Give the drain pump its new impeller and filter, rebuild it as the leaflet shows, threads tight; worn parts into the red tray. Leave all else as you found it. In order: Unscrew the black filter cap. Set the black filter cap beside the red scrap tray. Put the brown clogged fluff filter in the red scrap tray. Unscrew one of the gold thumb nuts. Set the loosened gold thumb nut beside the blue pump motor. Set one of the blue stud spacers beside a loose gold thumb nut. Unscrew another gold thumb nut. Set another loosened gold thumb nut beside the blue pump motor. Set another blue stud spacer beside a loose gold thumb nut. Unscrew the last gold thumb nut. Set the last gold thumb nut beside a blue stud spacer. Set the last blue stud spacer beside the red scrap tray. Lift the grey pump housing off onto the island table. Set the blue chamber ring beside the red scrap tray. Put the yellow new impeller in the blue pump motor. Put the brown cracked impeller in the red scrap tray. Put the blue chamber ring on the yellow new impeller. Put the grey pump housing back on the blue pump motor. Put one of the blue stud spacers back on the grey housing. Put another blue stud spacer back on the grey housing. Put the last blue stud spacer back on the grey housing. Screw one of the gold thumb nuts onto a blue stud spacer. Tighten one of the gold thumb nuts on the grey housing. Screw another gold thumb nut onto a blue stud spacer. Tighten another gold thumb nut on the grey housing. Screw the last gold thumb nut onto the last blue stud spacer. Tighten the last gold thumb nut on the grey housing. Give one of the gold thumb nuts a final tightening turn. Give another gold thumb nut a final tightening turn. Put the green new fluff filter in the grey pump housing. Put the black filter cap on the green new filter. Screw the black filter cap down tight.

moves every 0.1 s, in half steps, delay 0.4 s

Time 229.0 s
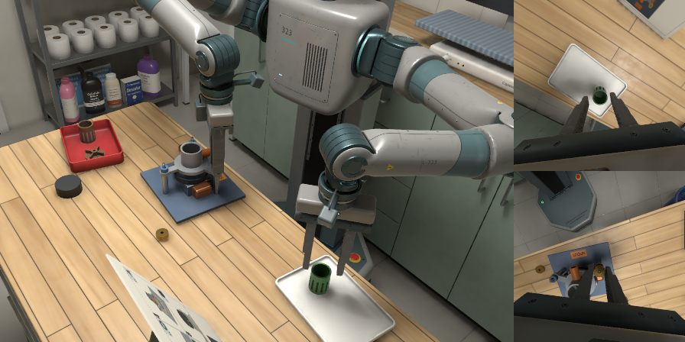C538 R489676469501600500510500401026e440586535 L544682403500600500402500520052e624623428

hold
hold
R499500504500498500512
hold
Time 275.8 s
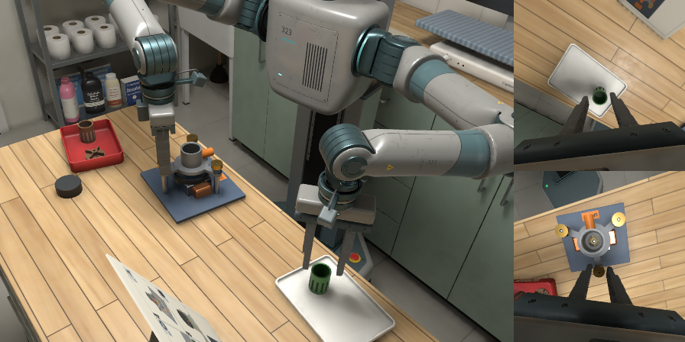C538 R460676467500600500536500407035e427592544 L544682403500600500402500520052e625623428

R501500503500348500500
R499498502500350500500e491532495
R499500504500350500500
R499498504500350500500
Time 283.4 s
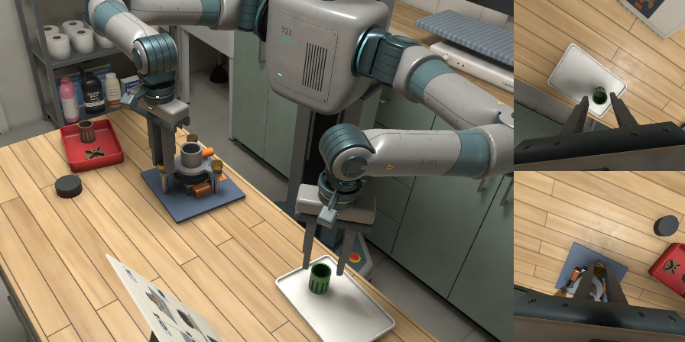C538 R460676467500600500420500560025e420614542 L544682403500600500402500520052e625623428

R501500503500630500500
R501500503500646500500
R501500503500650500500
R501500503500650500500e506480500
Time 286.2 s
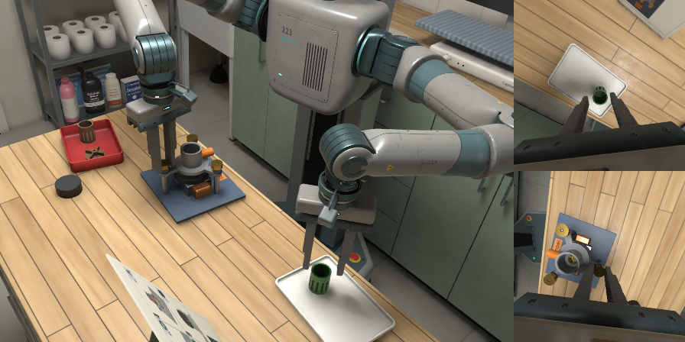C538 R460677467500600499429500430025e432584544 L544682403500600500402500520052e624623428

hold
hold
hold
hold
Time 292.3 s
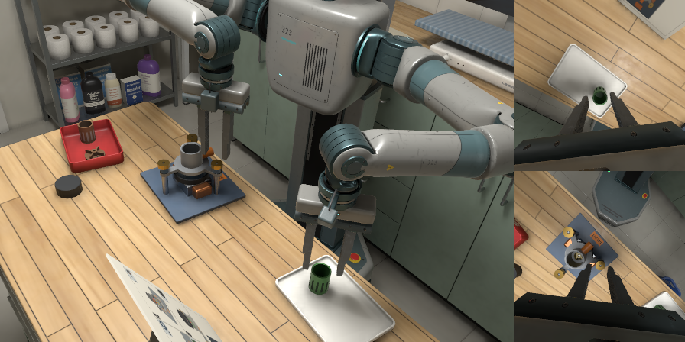C538 R489667469500600500596500471038e435594535 L544682403500600500402500520052e624623428

hold
hold
R499526504
R497550503
R499556504
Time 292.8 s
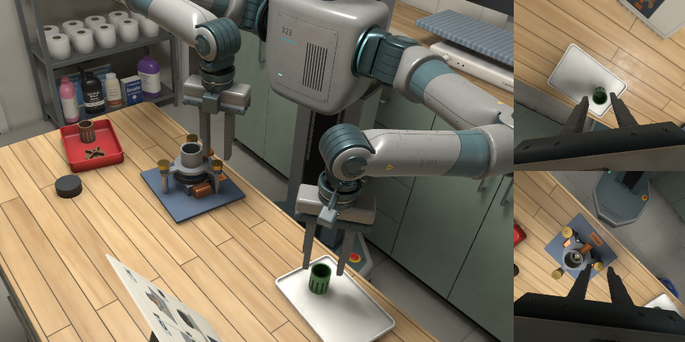C538 R489668469500600500596500472038e435594534 L544682403500600500402500520052e624623428

R499538502
hold
R501504504499500502462
hold
hold
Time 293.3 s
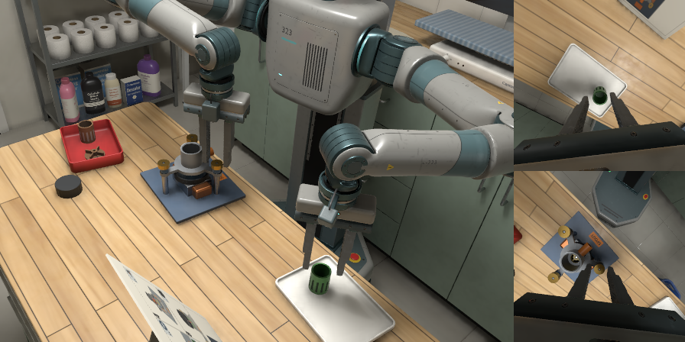C538 R489674469500600500596500472038e434598533 L544682403500600500402500520052e624623428

hold
R499498502500508500500
R499498502500548500500e508484501
R499498502500596500500
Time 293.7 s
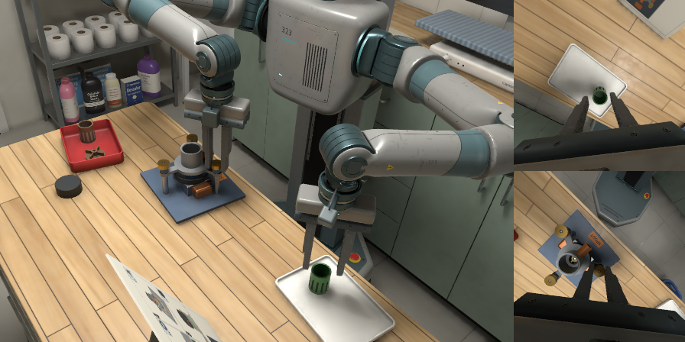C538 R489676469500600500596500472026e434599533 L544682403500600500402500520052e624623428

R499498504500634500500
R499498504499650502500
R499498504499654502500
R499498504499656502500
R499498504500658500500
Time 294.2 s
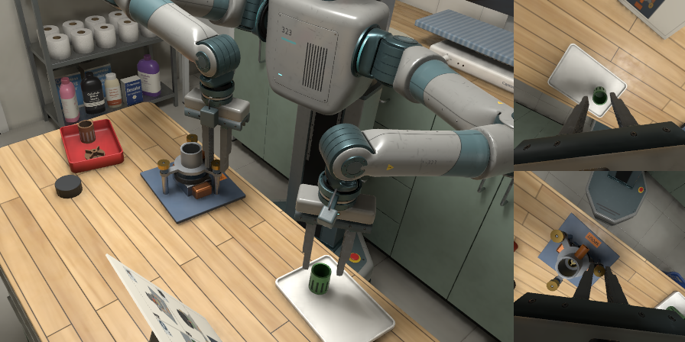C538 R489676469500600500588500453026e434597533 L544682403500600500402500520052e624623428

R499498504500650500500
R499498504500608500500e525466500
R499498502500562500500
hold
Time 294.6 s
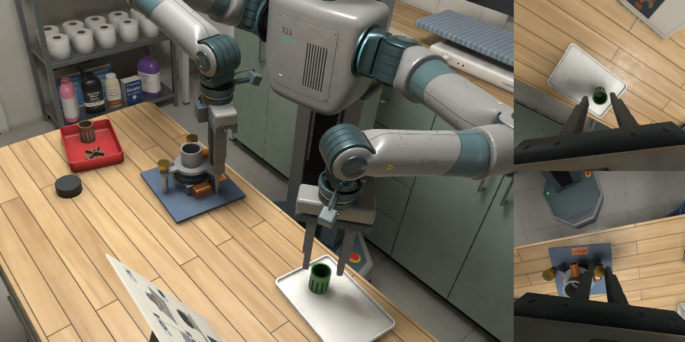C538 R489676469500600500524500403027e438590534 L544682403500600500402500520052e624623428

hold
hold
hold
R499496504500500500512
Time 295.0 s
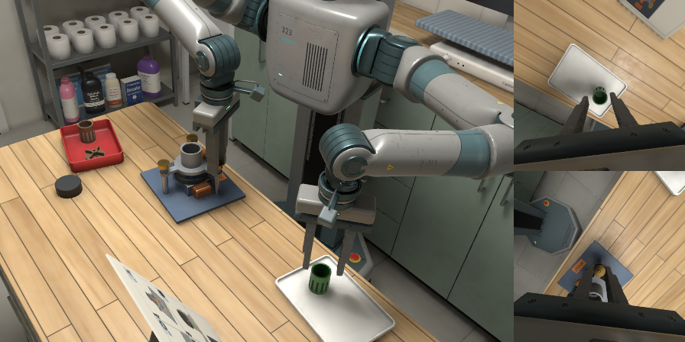C538 R489677469500600500459500409026e442583535 L544682403500600500402500520052e624623428

hold
hold
hold
R501490503500498500500
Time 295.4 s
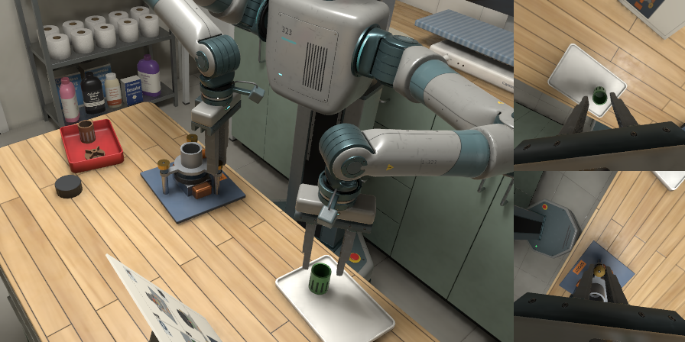C538 R489677469500600500456500410026e442583535 L544682403500600500402500520052e624623428

R501474503500494500500
R494456511500468500500
R485442525500428500500
R473440544500392500500
R463450559500372500500
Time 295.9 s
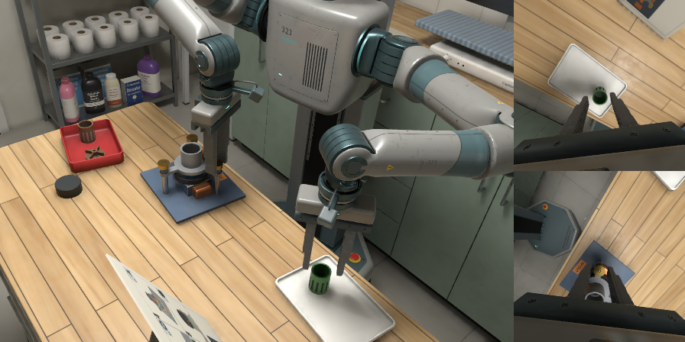C538 R489676469500600500456500410038e442583535 L544682403500600500402500520052e624623428

R456464570500364500500
R452476575500362500500
R452486575500362500500
R452498575500364500500e432544558
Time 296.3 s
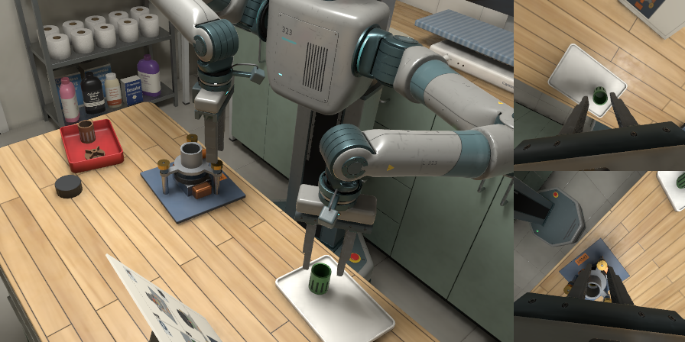C538 R488668472500600500486500401038e438582539 L544682403500600501402500520052e624623428

R456508570502376501500e441546550
R462518557502400501500e453542539
R476522541502430501500
R486520523
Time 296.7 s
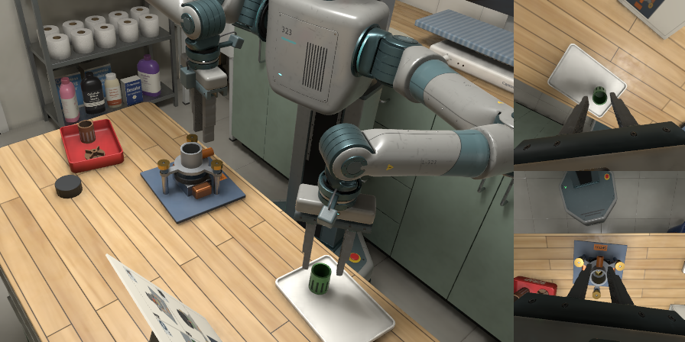C538 R480663483500600500559500419038e426587549 L544682403500600500402500520052e624623428

R496514511500484500500
hold
hold
hold
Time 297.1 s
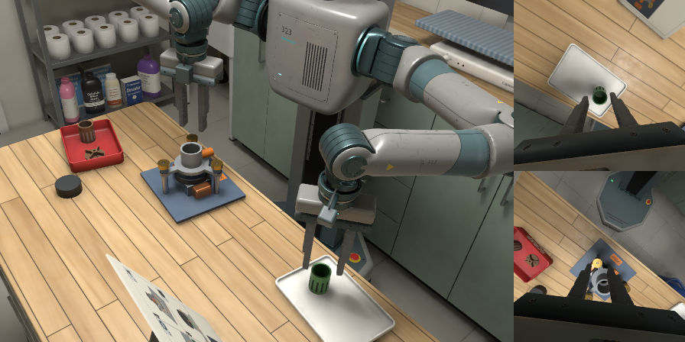C538 R473666493500600500595500468038e418593556 L544682403500600500402500520052e625623428

hold
hold
hold
hold
R499514504
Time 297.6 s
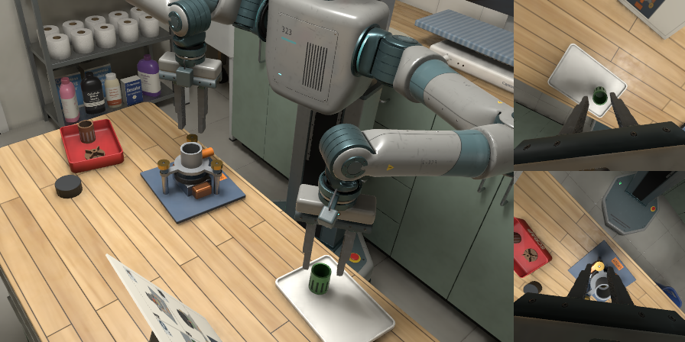C538 R473668494500600500597500475038e417595557 L544682403500600500402500520052e625623428

R499528504
R499542504
R499544504
R499534502
R501524503
hold
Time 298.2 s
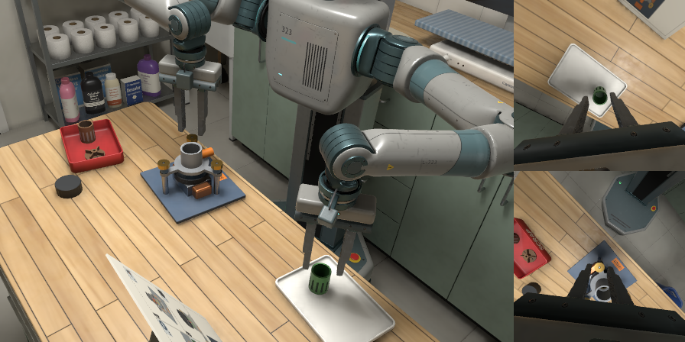C538 R473670494500600500597500475038e416596557 L544682403500600500402500520052e624623428

R501504504500500500462
hold
hold
hold
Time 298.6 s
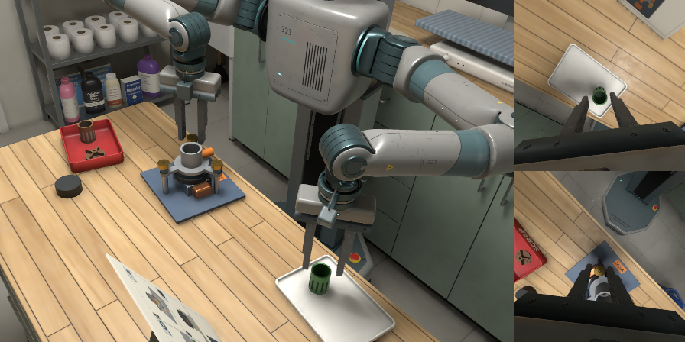C538 R473676494500600500597500475038e416599556 L544682403500600500402500520052e624623428

R499498502500508500500
R499498502500548500500
R499498502500596500500e508478503
R499498502500634500500
R499498504500650500500e515458505
R499498504500656500500
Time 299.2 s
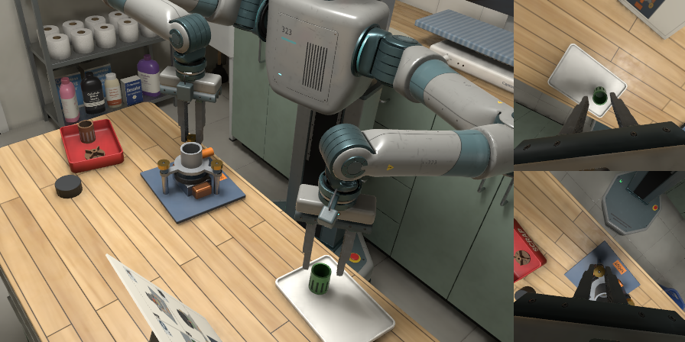C538 R473676494500600500597500475025e415600556 L544682403500600500402500520052e625623428

R499498504500656500500
R499498504500658500500
R499498504500648500500e524456504
R499498504500608500500
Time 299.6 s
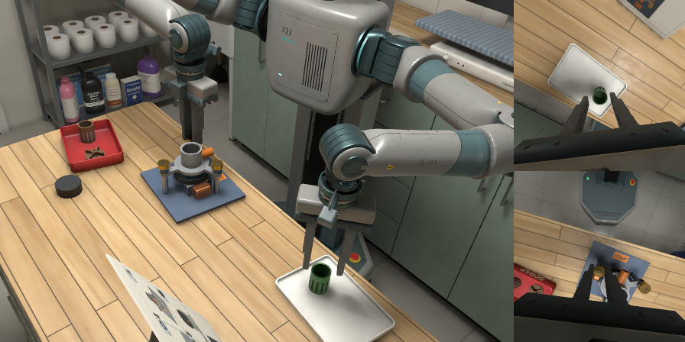C538 R473676494500600500565500424025e417595556 L544682403500600500402500520052e624623428

R501498503500562500500
hold
hold
hold
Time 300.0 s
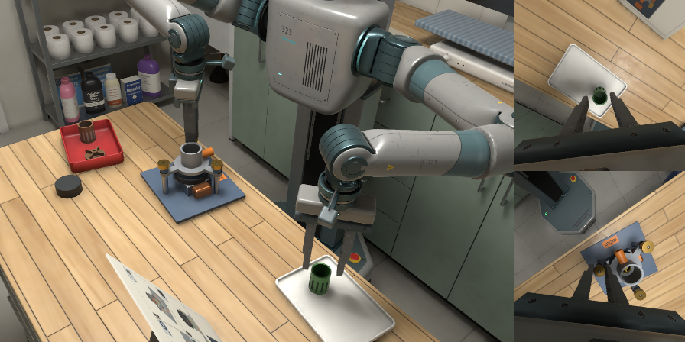C538 R473677494500600500485500401027e420588557 L544682403500600500402500520052e624623428

hold
R499498504500502500513 L500502506499500502500
L499510508
L499516508
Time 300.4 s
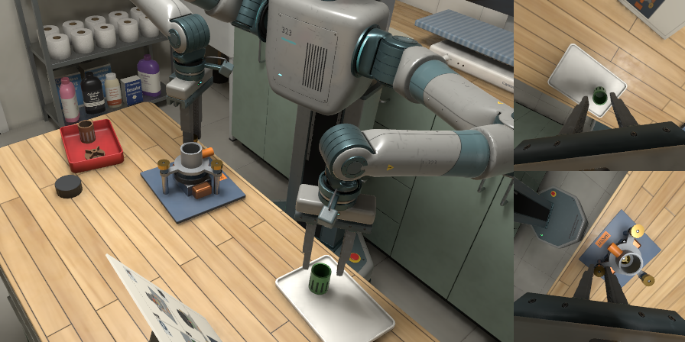C538 R473677494500600500460500408026e422586558 L544682403500600500402500520052e624623428

R499496502 L500520506
R499482502 L499518504
R499464502500500500534 L499512504
R501442503 L499506504
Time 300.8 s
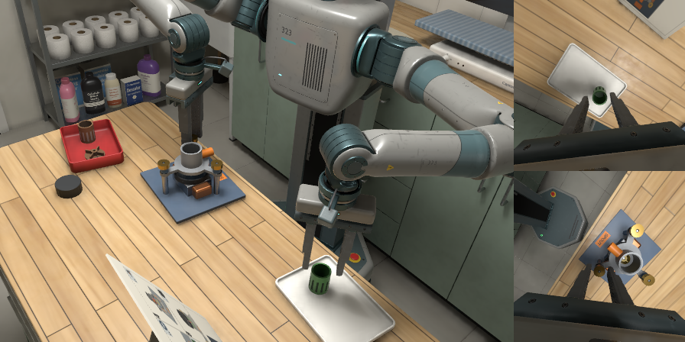C538 R473676494500600500459500409038e422586558 L544683403500600500402500520052e625623428

R496432501500494500500 L501502504498500499460
R465442491500462500500e482514515 L501500503498500499460
R429464479500426500500 L501498503500500500460
R401490469500398500500 L499498502500500500490
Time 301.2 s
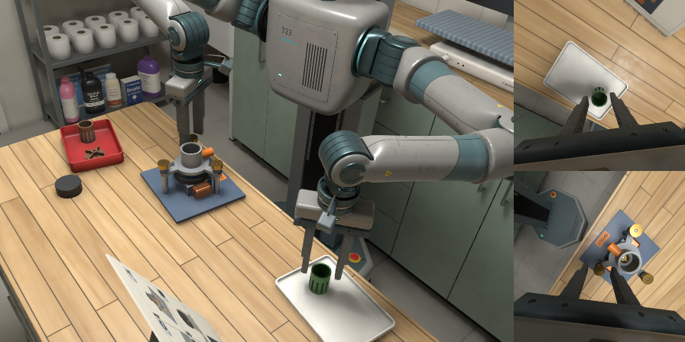C538 R473674494500600500459500409069e422585558 L543686404500600500402500520052e625625428

R389506465500388500500 L497498501500500500490
R389514465499384502500 L497494503500500500490
R391518466497384501500 L496478507
R392522464497384501500 L492462512
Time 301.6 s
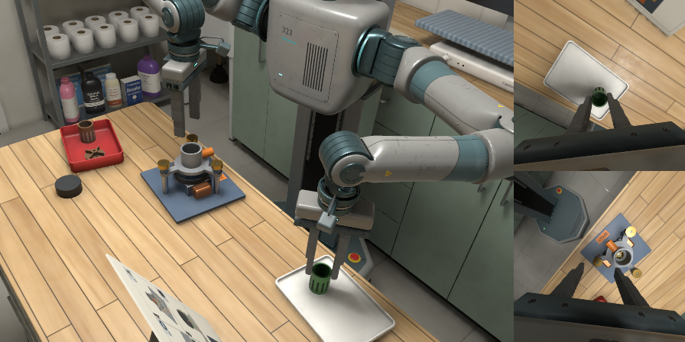C538 R469665492500600500475500403072e420585561 L544687404500600500402500520037e625625428

R391526466499386502500 L481446525e482474498
R391530466499384502500 L466436539e470468496
R391530466499384502500 L453432554e453458495
R393534467499384502500 L443434563e443460494
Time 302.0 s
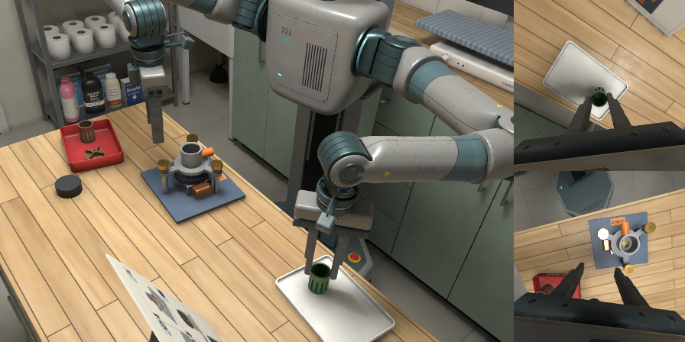C538 R451667486501600500538500407072e414596562 L543686404500600500402500520037e625625428

R394536465497384501500 L437440570
R398540466497386501500 L433448575
R401546467497386501500 L430454578
R407550469499388502500 L427458581
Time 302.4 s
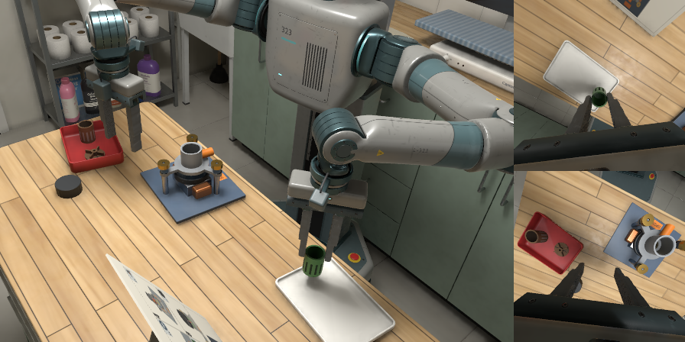C538 R433671480501600501586500449072e410606562 L539677409500600500402500520037e622620427

R420552474499400502500 L422458588
R439550480499418502500e509534473 L416460594
R462540487497444501500 L410462601500502500500
R479528493497466501500 L407464604e392460513
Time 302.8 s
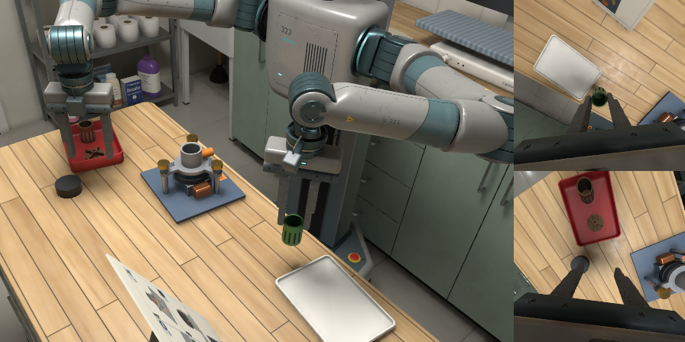C538 R416678474501600501599499512072e409614559 L528668420500600500402500520037e612614426

R491518497497482501500 L404466605
R496514501 L406470606
R499508502 L405474603
L406478606
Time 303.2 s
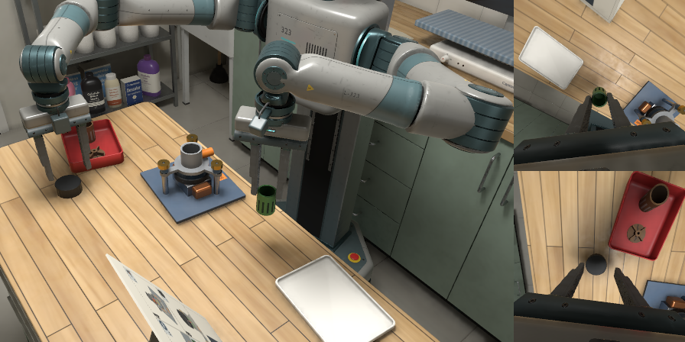C538 R405686470501600501582499558072e410620555 L515662434500600500402500520037e598609427

R502500501 L404482605e384474537
L406486606e384476544
L413492596e395482543
L425498585e409492539
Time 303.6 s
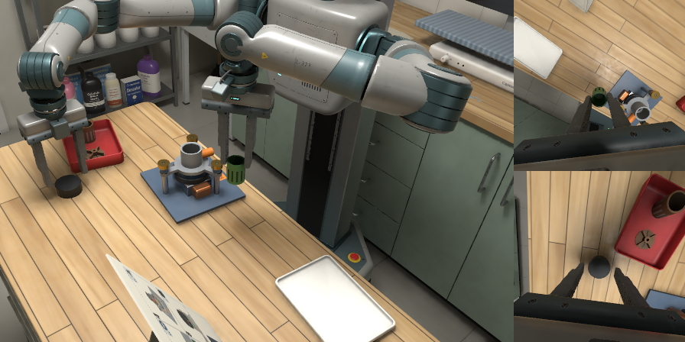C538 R403689470500600500577500564072e410621555 L499657451500600499402501520037e580602430

L443504563e430498532
L459508547501502503500
L478510528
L489510515
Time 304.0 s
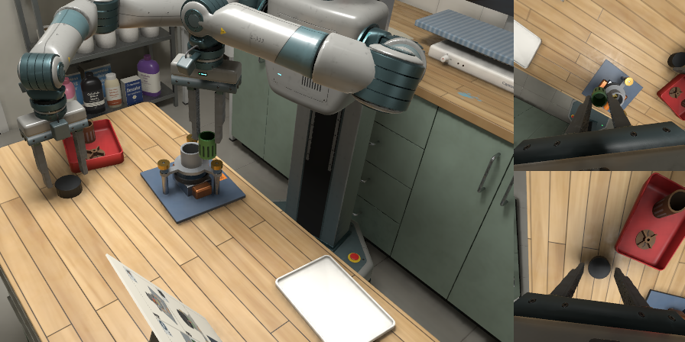C538 R403690470500600500577500564072e410621555 L483655467501600499402501520037e561598437

hold
L501504503
hold
hold
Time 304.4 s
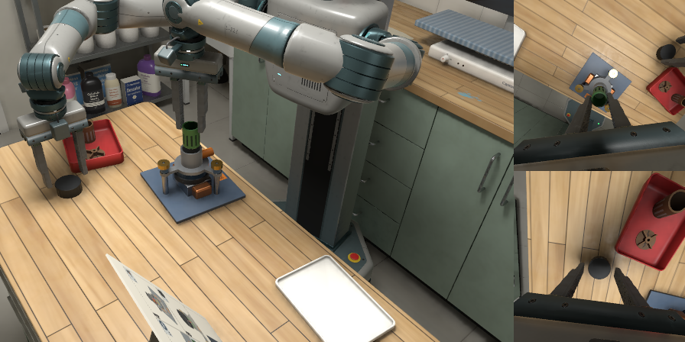C538 R403690470500600500577500564072e410621555 L474656476500600500402500521037e551597441

hold
hold
hold
hold
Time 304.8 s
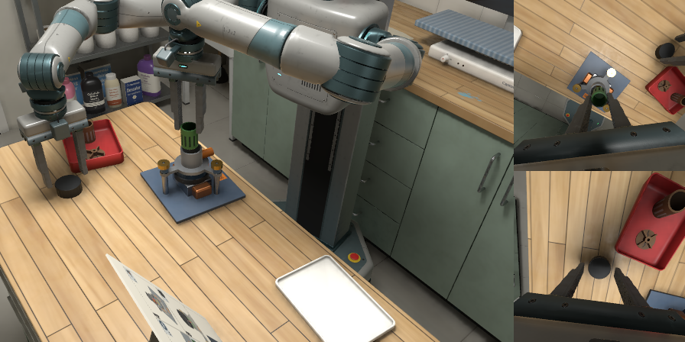C538 R403690470500600500577500564072e410621555 L474657477500600500402500521037e551598441

hold
R504498499
L504498499
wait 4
L504500501
L504504499
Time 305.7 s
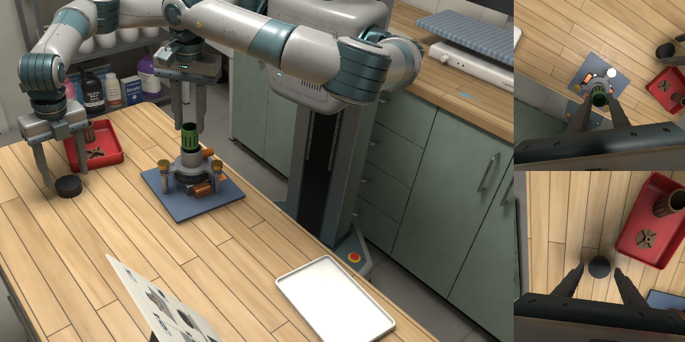C538 R403690469500600500577500564072e410621555 L474657477500600500402500521037e551598441

L504516499
L504528499
L504536499
L502538501
L502538501
L502536501
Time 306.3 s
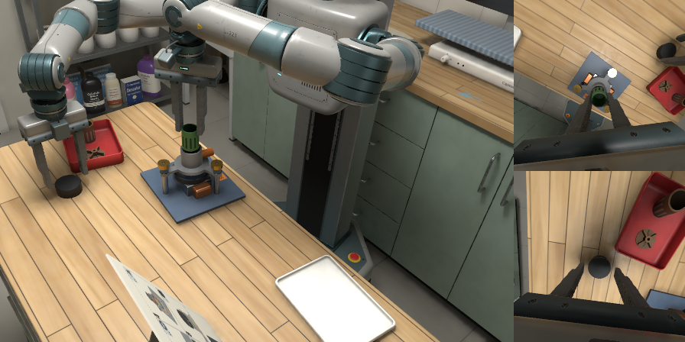C538 R403690469500600500577500564072e410621555 L474659477500600500402500521037e551599441

L502530501
L502522501
hold
hold
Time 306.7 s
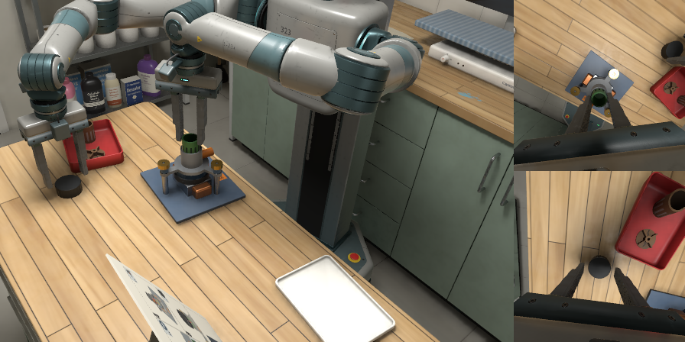C538 R403690469500600500577500564072e410621555 L474665477500600500402500521037e551602439

hold
R502522501 L504502501500500500515
R501546503
R501550503
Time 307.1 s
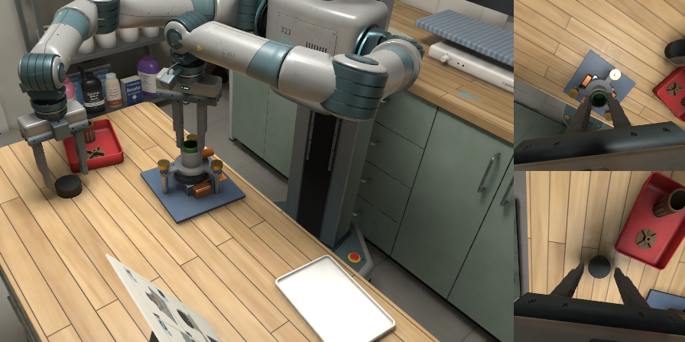C538 R403690469500600500577500564072e410621555 L474669476500600500402500521037e551605439

R501534503 L502494501
R504514501 L504480501
R504502501500500500460 L513462498
R504498501500500500460 L545448485
R504498501500500500460 L582442470e577470477
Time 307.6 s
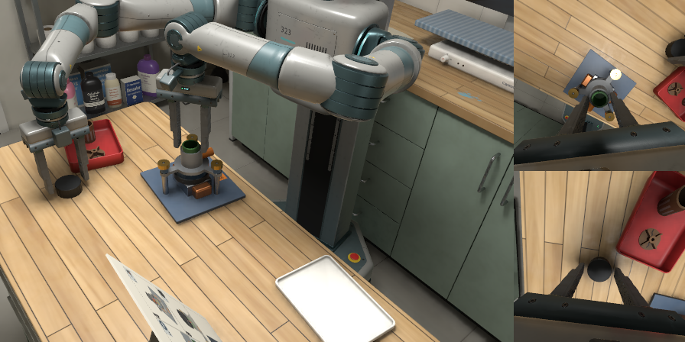C538 R403695469500600500577500564072e410624555 L475669476500600500402500521052e551605439

R504498501500500500490 L616446456
R504494499500498500490 L635456450
R508476501500482500490 L642466448
R516452501500458500500 L644476449
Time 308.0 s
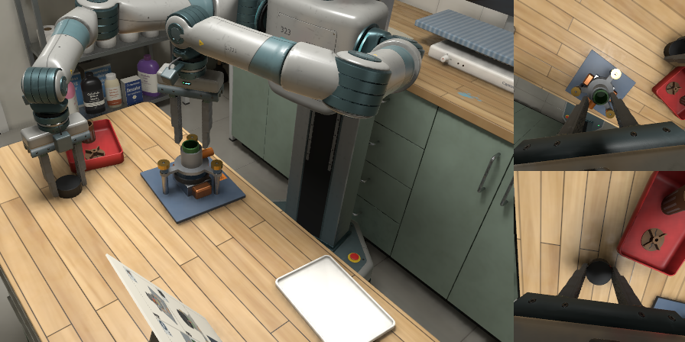C538 R403697469500600500577500564057e410625555 L476665476500600500402500521052e553603438

R539424504499424502500 L645482449
R565406509502394501500 L645486449
R591402511502374501500 L636492452e637518488
R608406513502366501500 L622498456
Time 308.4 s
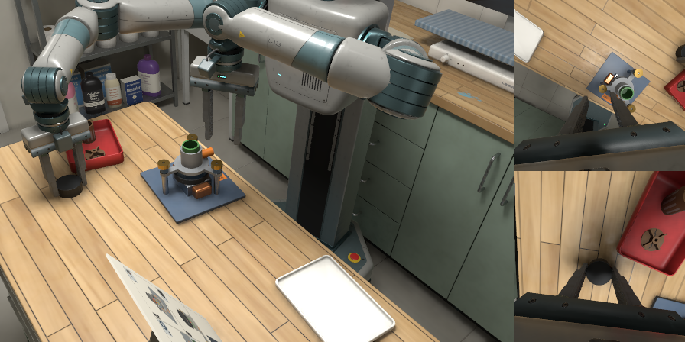C538 R404697469500600500576500565056e410625555 L496657468499600500402499521052e573599432

R618418514502364501500 L598502465
R621426515501364498500 L571506475
R625434516503364499500e519468481 L545508485
R629440518503364499500e520472477 L526508492
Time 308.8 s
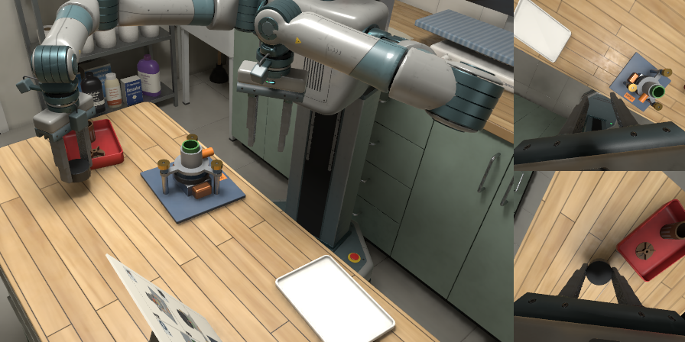C538 R412683470500600500534500594056e410619556 L519655460499600500402499521052e597602429

R633446517503364499500e525474468 L513506498
R635452518501364498500e527482463
R638460516501364498500e531486458
R635470518501366498500
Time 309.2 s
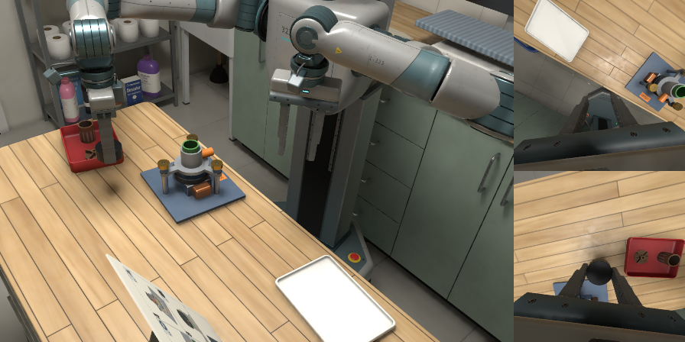C538 R431671472499600500458500591056e412613555 L532656455499600500402499521052e612605429

R623484516500380500500
R605498514500398500500
R572510511503428499500
R544516508503456499500
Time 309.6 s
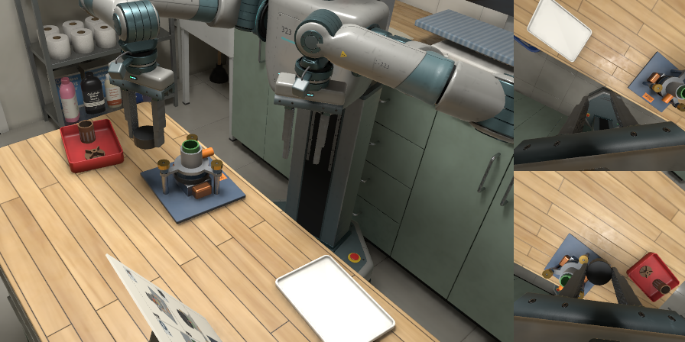C538 R453663474500600500407500536056e416608550 L534657454500600500402500521052e613606429

R522516505501478498500
R511512504
R505508504
hold
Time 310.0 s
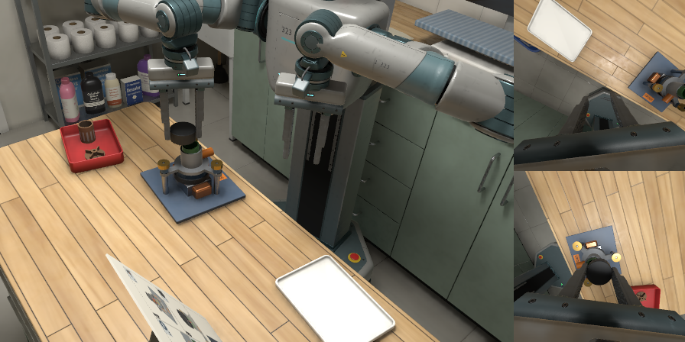C538 R471661476499600500403499475056e421609543 L534657454500600500402500521052e613606429

hold
hold
hold
hold
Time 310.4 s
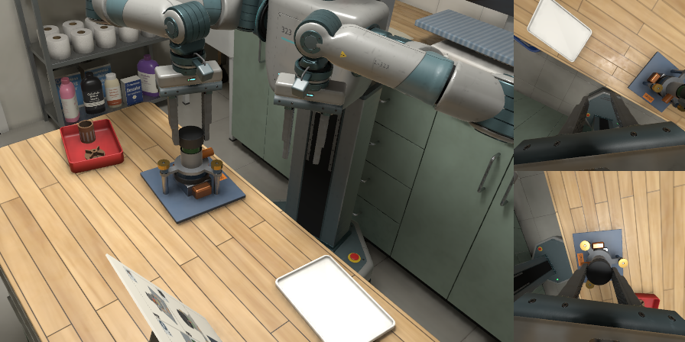C538 R474664476500600500406500466056e421611541 L534657454500600500402500521052e613606429

hold
hold
R499498504
R496498505 L496498505
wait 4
R501514503
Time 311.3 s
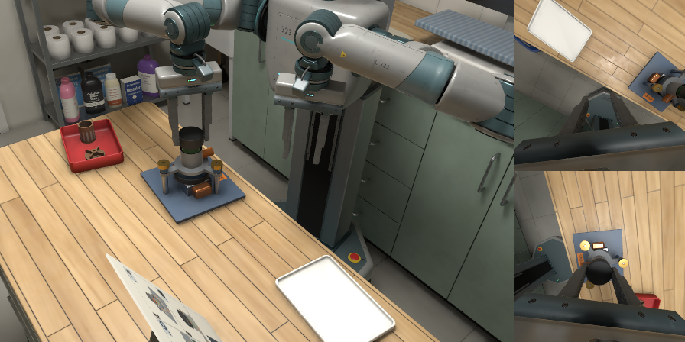C538 R474664477500600500406500466056e421611541 L534657454500600500402500521052e613606429

R501530503
R501536503
R499526504500508500500
R499514504500548500500
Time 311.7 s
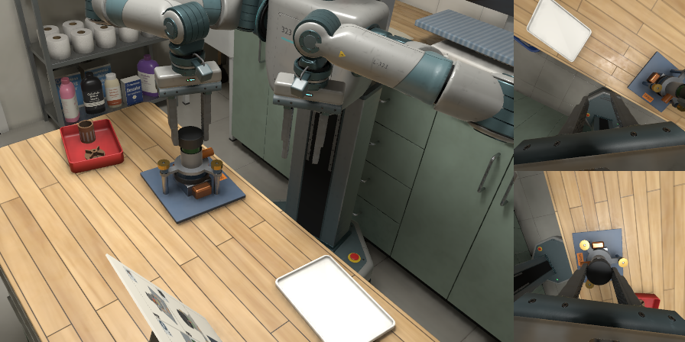C538 R474664477500600500406500466056e421611542 L534657455500600500402500521052e613606429

R499506504499594502500e501486503
R497502503500630500500
R497502503500644500500
R497502503500650500500e504472506
